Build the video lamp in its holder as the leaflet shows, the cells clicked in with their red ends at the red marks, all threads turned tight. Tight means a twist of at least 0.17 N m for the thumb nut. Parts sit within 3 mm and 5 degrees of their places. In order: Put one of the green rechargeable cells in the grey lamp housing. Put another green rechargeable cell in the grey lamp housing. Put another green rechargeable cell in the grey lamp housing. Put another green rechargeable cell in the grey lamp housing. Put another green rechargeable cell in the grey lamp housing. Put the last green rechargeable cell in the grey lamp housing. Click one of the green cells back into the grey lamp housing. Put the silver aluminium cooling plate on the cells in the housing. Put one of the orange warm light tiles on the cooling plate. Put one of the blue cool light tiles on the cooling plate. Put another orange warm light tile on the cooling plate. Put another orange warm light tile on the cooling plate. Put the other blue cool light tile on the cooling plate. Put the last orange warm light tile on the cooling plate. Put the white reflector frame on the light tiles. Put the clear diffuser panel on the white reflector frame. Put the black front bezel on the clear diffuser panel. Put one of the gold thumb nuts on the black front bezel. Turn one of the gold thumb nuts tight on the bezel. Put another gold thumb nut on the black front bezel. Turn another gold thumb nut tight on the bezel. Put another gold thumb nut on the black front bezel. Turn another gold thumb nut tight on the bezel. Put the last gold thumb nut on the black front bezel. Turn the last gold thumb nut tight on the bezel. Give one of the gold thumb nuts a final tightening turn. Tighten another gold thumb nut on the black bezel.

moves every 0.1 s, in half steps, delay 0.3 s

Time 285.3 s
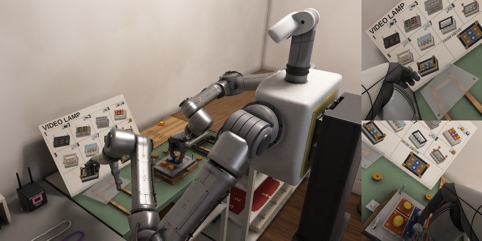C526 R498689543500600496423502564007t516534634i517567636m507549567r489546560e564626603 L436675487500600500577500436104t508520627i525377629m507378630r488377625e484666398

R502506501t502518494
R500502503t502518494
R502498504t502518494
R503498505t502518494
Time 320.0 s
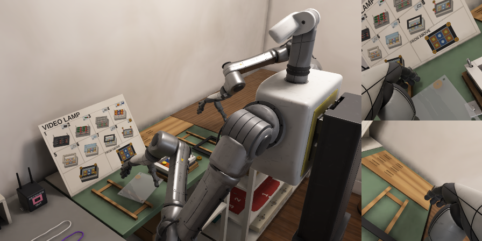C526 R541675614500600500423500563104t507476626i525627626m507626626r489627622e639591621 L463694513499600501590502456104t508520627i525378629m507377629r489377626e497683422

L498516499t500498501i500501500m500501500r500504502
L498528499499502502500t500495502i500503502m500502501r500503502
L501534498t500499501i500501501r500500501
L501530498t500498500r500500501
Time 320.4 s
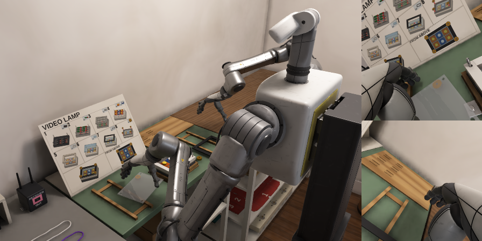C526 R541675614500600500423500563104t507476626i525627626m507626626r489627622e638591621 L463696513498600501590502456104t508519628i525379630m507378630r489379627e498683422

L501520498t500491502i500505501m500503501
L500510497t500500501i500501500m499500500r500501500
Lt499496501i500503501m500502500r500505502
R500498497 Lt499489503i500507503m500503501
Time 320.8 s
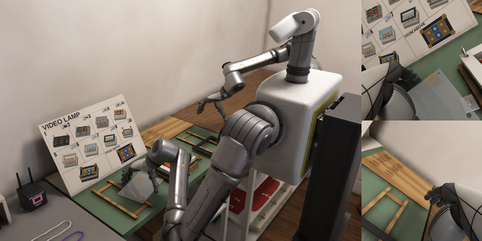C526 R541675614500600500423500563104t507476626i525627626m507626626r489627622e639591621 L463702513498600500589502455104t508515629i525382631m507380631r489380628e500684420

Lt499482503i500510503m500506501r500502501
Lt499484503i500510503m500504501r500503501
Lt499486503m500503501
Lt499491502i499507503m500501501
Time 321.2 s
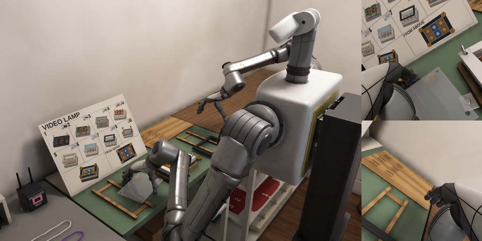C526 R541675614500600500423500563104t507476626i525627626m507626626r489627622e638592621 L463702513498600500589502455104t509512631i525383632m506383632r489383630e500684420

Lt499492501i499506502
Lt499494501m500499500r500502501
Lt499495501i500506502
L500498497t498496501m500501500r500503501
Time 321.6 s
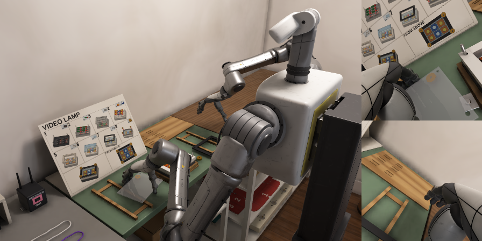C526 R541675614500600500423500563104t507476626i525627626m507626626r489627622e638591621 L463702513498600500589502455104t509511631i525383632m507384632r489383630e500684420

L500492497t498497500m500501500
L501488498t499496500
L501484498t499496501i499505502
L501486498t498496501
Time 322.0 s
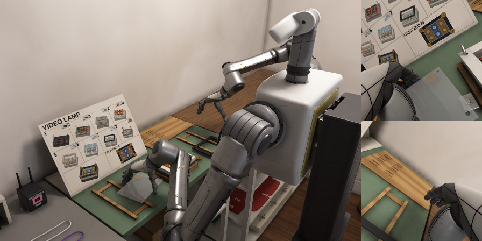C526 R541675614500600500423500563104t507476626i525627626m507626626r489627622e638592621 L463702513498600500589502455104t509512631i525383632m507383632r489384630e500684420

L500490497t499496501
Lt499493502i500505502m500501501
Lt499494501
L501498498t499494501
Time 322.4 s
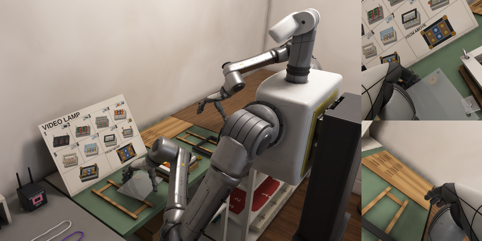C526 R541675614500600500423500563104t507476626i525627626m507626626r489627622e638591621 L463699513498600500589502455104t509513631i525383632m507383632r489384630e499684421

L501496498t499494501
L501488498t499495501i499506502
L501476498t499495501m500502500
L500456497t499495501e480490515
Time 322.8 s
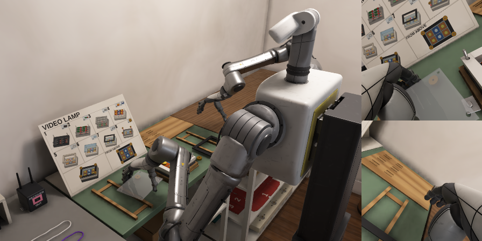C526 R541675614500600500423500563104t507476626i525627626m507626626r489627622e638591621 L463699513498600500589502455104t509512631i525383633m507383633r489384630e499684421

L503438500t499495501e472486524
L510428506501502498500t499495501m500501500e471488538
L523428516501504498500t499495501
L543442533501508498500t499495501
